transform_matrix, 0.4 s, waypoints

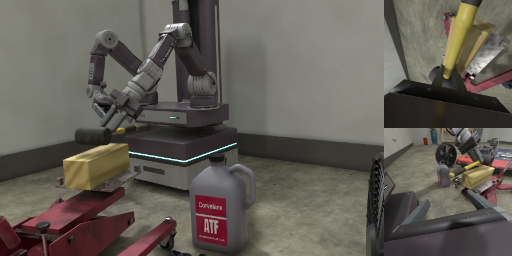R 373 -35 359, 23 88 -41, 97 -16 20, 110. L 644 223 364, 65 -23 -72, -29 81 -52, 22. Camera 1341 1178 560, -76 -63 -17, -63 77 -5
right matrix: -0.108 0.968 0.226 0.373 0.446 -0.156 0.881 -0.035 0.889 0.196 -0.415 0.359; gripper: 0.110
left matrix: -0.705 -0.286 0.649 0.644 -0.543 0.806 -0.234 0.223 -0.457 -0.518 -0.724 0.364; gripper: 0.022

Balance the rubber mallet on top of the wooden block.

right matrix: -0.110 0.968 0.226 0.372 0.445 -0.156 0.882 -0.034 0.889 0.197 -0.413 0.359
left matrix: -0.721 -0.243 0.650 0.653 -0.515 0.815 -0.266 0.214 -0.465 -0.526 -0.712 0.347; gripper: 0.000
